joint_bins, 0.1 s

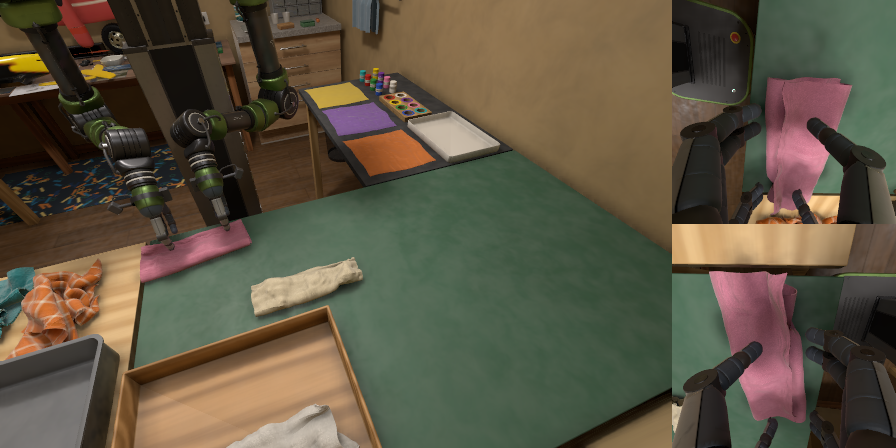R joints -27 -23 127 -17 -62 -158, 379 -108 49, 11 -1 -99, -99 -13 -11, 47, tips 0 -33 145, 12 32 147, -12 32 146. L joints -47 -16 123 -36 -78 -127, 359 30 50, 10 0 -99, 99 13 10, 50, tips 0 34 145, 12 -33 146, -12 -33 147. Torso joints 613. Base. Camera 1028 145 600, -69 20 -70, 32 95 -4

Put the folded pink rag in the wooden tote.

128 128 125 127 131 129 96 128 128 128 128 128 128 128 128 128 128 128 125 128 130 129 102 128 128 128 128 128 128 128 128 128 128 128 128 128
